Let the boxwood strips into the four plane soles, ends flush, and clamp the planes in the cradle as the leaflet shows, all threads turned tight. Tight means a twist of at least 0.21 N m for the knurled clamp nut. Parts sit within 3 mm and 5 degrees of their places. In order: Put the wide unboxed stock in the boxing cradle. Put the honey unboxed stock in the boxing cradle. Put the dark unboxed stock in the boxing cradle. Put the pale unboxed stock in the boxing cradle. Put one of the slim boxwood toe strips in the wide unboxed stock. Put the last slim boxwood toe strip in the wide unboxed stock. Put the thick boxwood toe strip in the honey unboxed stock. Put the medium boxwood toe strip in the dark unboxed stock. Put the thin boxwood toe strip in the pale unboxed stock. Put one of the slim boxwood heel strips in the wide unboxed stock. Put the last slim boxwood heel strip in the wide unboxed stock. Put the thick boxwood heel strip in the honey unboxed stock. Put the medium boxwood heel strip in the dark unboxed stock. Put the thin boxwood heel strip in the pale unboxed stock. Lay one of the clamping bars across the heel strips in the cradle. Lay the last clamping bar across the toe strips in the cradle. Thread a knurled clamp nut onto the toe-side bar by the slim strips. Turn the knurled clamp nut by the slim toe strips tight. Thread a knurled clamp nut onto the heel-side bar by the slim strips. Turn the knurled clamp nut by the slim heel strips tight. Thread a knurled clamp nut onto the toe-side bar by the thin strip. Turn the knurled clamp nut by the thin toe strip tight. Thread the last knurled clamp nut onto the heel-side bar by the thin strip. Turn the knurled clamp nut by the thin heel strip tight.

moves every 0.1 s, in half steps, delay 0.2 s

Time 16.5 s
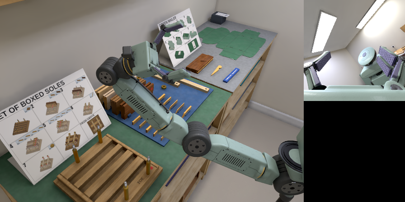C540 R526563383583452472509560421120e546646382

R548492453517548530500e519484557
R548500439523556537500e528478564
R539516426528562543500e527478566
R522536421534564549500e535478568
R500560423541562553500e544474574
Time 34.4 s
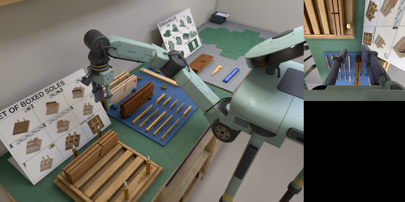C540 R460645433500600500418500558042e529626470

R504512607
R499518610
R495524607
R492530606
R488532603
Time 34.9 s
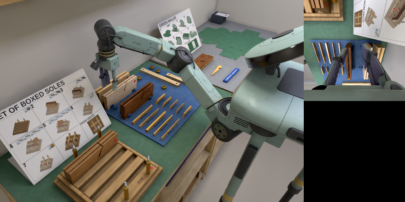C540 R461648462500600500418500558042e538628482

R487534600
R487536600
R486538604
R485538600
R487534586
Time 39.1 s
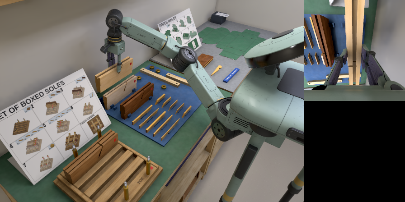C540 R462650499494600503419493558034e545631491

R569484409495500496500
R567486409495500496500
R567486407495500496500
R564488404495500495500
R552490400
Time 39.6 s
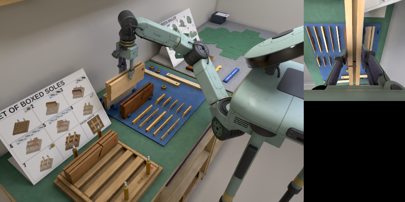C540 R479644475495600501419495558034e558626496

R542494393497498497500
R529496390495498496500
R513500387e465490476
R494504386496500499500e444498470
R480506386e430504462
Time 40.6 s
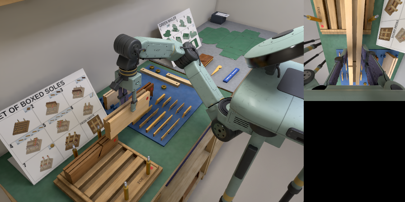C540 R483646419498600497418500558034e544622482

R445516400498500501500e431518421
R448516403
R448518403497500503500
R457534422
R468552443
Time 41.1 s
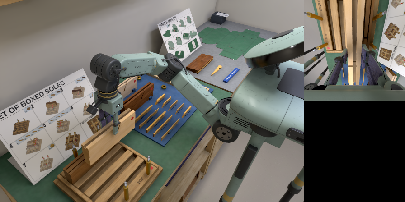C540 R470650393498600496418501558034e524625461

R481556470
R491552487
R497536497
R499522502
hold
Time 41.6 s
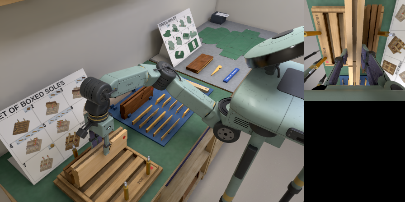C540 R464663382497600495418500558034e517630453

R502500501
hold
hold
hold
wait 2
R500498500
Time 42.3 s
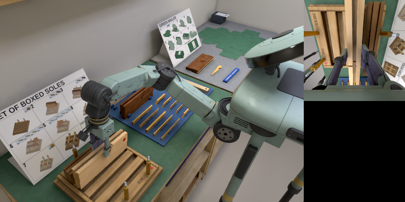C540 R464665382497600495418500558034e517632454

R500504500
R502508501
R502508501
R502508501
R500508500
R500508500
R502506501
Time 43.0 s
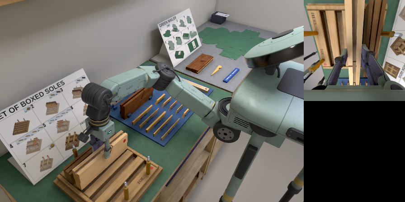C540 R464667382497600495418500558034e517633455

R503506503
R503506503
R501508502
R502508501502500501500
R500506500502500499500
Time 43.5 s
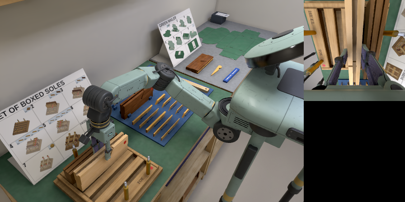C540 R464670383497600495419500558034e517634457

R498506499
R499506498503500497500
R499506498
R499506496504500499500
R499506498504500499500
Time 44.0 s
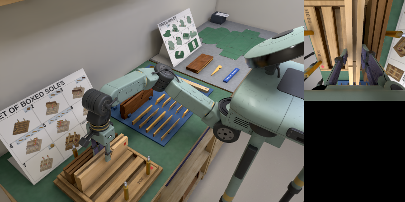C540 R464673383498600497418500558034e516635456

R499506498502500499500
R499506498
R499506498
R501508498
R500506500
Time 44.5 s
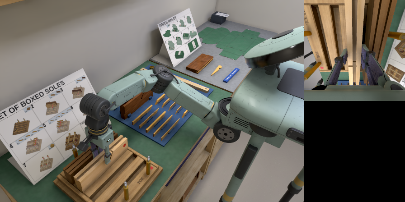C540 R463675382499600499418500558034e515635454

R500502500
hold
hold
R500498500
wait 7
R500500500500500500510
R500500500500500500505
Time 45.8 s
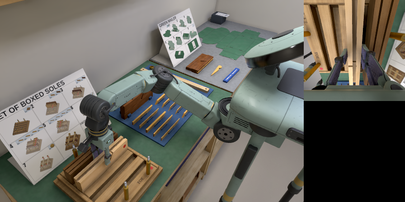C540 R463676382499600499418500558034e515636454

hold
hold
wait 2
R500480500
R501454502
R504424509
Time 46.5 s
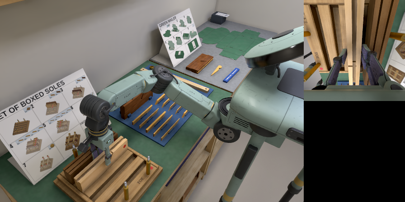C540 R463676382499600499418500558039e515636454

R506408522
R512412547
R519430574502500499500
R525460596
R527488605
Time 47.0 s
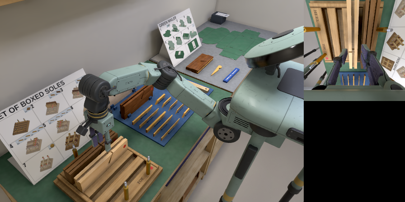C540 R465658387499600499418499558039e519628453

R527506611
R529512612
R528512609
R527514611
R527514611
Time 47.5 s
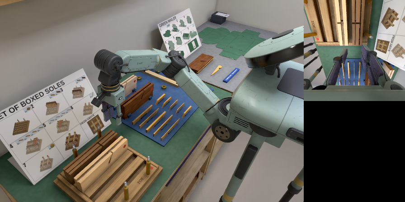C540 R472653414499600500418499558039e531627474

R529514614
R528512607
R528512607501500498500
R528512609
R527512611e565514543
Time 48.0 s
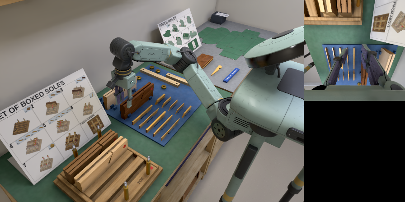C540 R479657443499600500418499558039e546633493

R528512607e570500534
R527514605e564506530
R525518596
R519524580e546510521
R514534554e542498512
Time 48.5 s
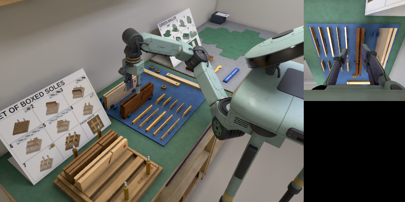C540 R487660472499600500418500558039e563637504

R509542527e531500509
R503536511
R499524504
hold
R500504500
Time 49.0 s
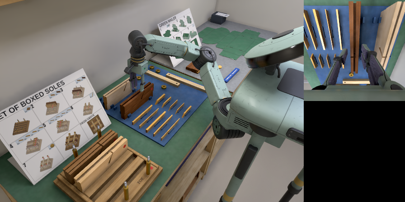C540 R490668485500600500418500558039e572639508

hold
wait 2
R500512500
R502524501
R502534501
R500534500
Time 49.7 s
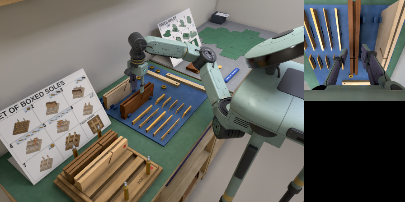C540 R490671485500600500418500558039e572640508

R499532498
R501528498
R500516500
hold
hold
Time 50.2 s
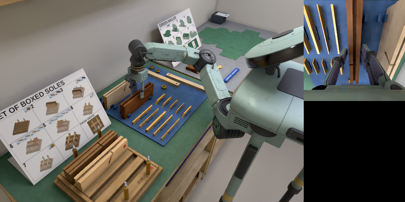C540 R490679485500600500418500558039e573644510

R500500500498500499480
hold
hold
hold
hold
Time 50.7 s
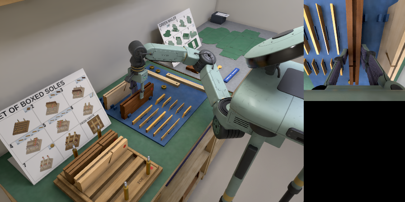C540 R490680485500600499418500558032e573645510

hold
hold
hold
R500476500
R501450498
R498418491
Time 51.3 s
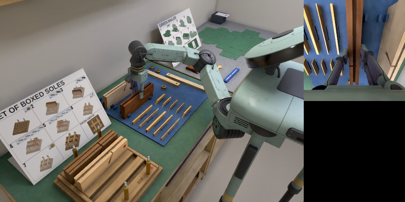C540 R490680485500600499418500558030e573645510

R498400479
R494400455
R490416431
R488442409
R487466397499500502500
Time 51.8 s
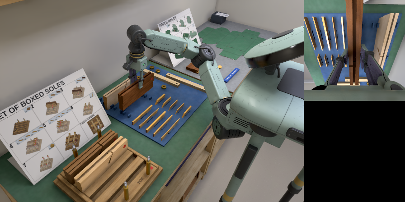C540 R489658478500600499419500558030e569634505

R485480388
R487488390498500501500
R485492388e445492466
R485492388e435502465
R485492390498500501500e439496458
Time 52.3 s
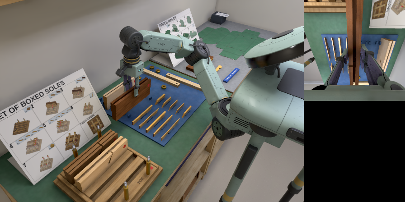C540 R485651450499600499419500558030e558625495

R485490388e437498451
R485490388e432504446
R484490386498500501500
R484492386e437500435
R485490388497500503500e436506430
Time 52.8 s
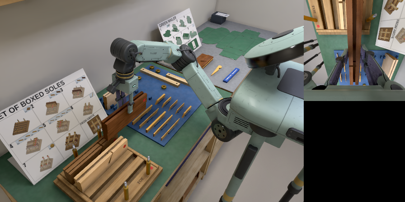C540 R481649420499600498419500558030e541625483

R485492390e446502425
R485494388
R487502389
R488516395497498503500e452518426
R488540418e453538452
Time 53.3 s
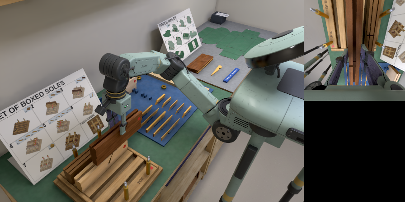C540 R477647391498600497419500558030e526624463

R492562446
R495564472
R499554489
R498538499
R499522502
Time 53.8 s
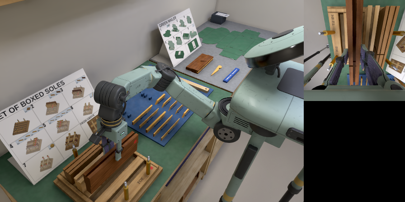C540 R475660374497600496418500558030e517631451

R501508502
R502500501
hold
R500498500
hold
hold
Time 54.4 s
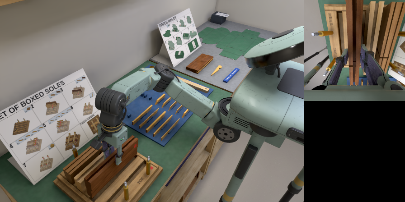C540 R475665374497600495418500558030e516634453

hold
R500500500
R500504500
R500508500500502500500
R500508500
R500508500
R500510500
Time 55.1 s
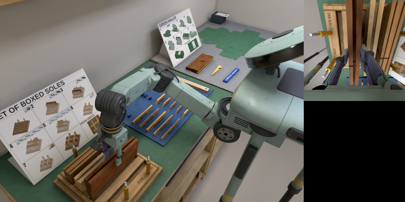C540 R475666374497600495419500558030e516634454

R502510501
R501508502
R503506503
R503506503
R501508502
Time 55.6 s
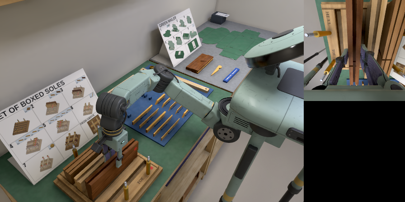C540 R475669375497600495419500558030e515635455

R499508502501500498500
R500508500
R501508498502500499500
R499508498504500499500
R497508497505500497500
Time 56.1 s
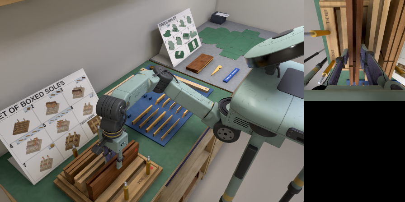C540 R476672375497600496419500558030e515636456

R499506498503500497500
R499506498502500499500
R499506498502500499500
R499508498
R499508498
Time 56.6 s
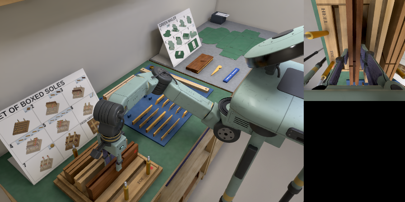C540 R475674374499600499419500558030e514637453

R501508498
R500506500
hold
hold
R500498500
hold
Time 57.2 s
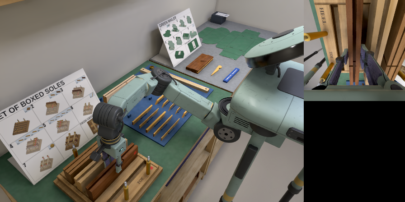C540 R475676374500600499419500558030e513638453

hold
hold
R500500500500500500510
R500500500500500500505
hold
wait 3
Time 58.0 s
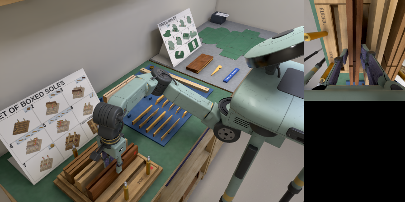C540 R475676374500600499419500558035e513638453

R500480500
R500456500
R500426506
R500406516
R498402539
R496416561
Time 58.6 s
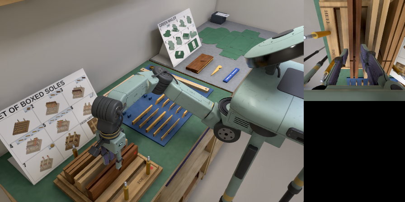C540 R475668374500600499419500558035e515634451

R494444588
R492470604
R492496610502500499500
R492510612
R493516614
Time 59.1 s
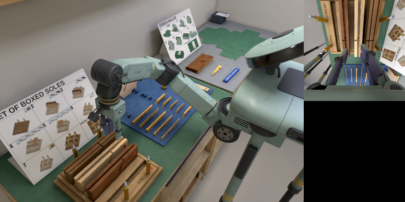C540 R474649392500600499419500558035e522627459

R494516612
R492518612
R492518612
R492518610
R494518610
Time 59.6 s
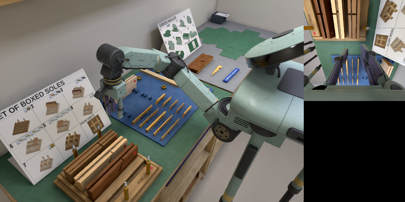C540 R472652422500600499419500558035e530632478

R493518614e542516549
R494518612e540512542
R492518610e537514537
R492518612e540500530
R492518612e541490524
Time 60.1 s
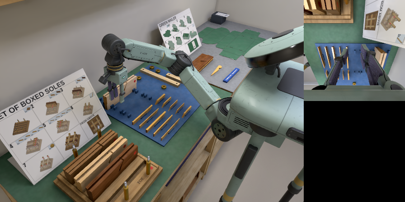C540 R470657451500600499418500558035e540637491

R492516610
R492518612
R492518610
R495516600
R495514584
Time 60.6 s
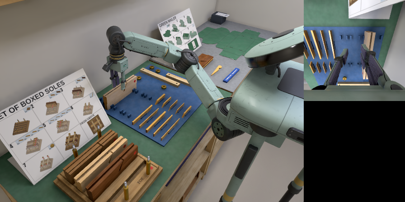C540 R468662481500600499418501558035e548638497

R494522565
R495528540
R499528518
R501520504
R500510500
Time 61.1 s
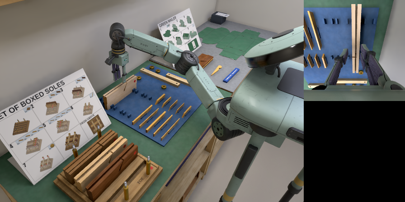C540 R467667501500600499418501558035e549642500

hold
hold
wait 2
R498514499
R496526499
R496534499
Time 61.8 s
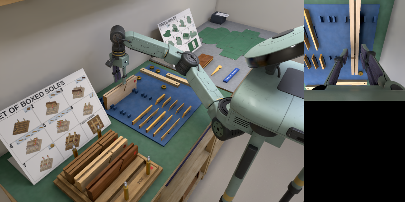C540 R467670501500600500419500558035e550643501

R498534499e510506507
R500534500e517500507
R502528501e513498506
R500514500
hold
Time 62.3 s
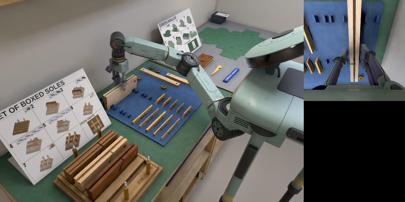C540 R466678501500600500419500558035e552645503

R500500500
R500500500499500502480
hold
hold
hold
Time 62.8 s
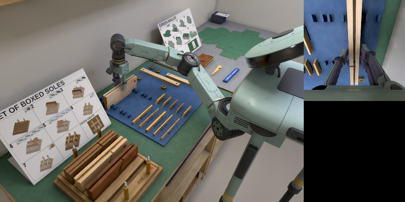C540 R466680501499600500419500558033e553645503

hold
hold
hold
hold
R500480500
R501454498
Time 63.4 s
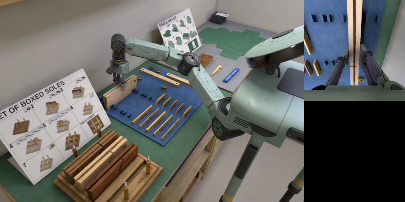C540 R466680501499600500419499558026e553645503

R502422492
R505402483
R512400464
R518412443
R525436424
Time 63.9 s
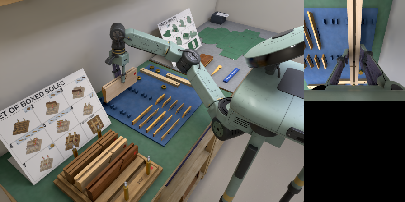C540 R467664499499600500419500558026e551639499

R529458410498500499500
R531474403
R530482398
R532486393
R531488395498500501500
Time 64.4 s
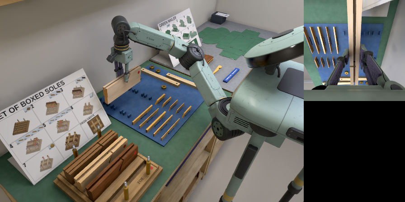C540 R474651477499600500419499558026e553630495

R529490396
R527490393
R526490391
R522490390496498499500e465500478
R517492393e457504474
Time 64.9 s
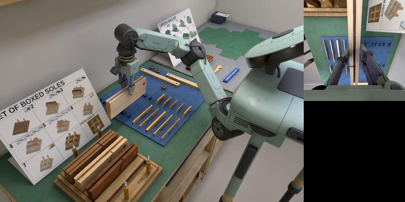C540 R481648449498600499419499558026e554625492

R515496394498500501500e460496466
R514494390e449502461
R510494389498500501500e444502453
R505498393e450494447
R503498393e444502441
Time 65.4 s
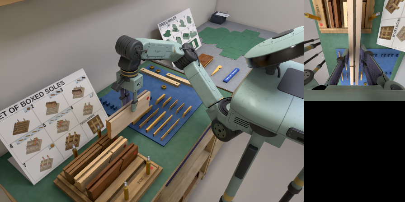C540 R486646420498600498418499558026e543624484

R502496388498500501500e443502435
R501498392e453498431
R501498392e449506423
R501500390498500501500e452508420
R500516394
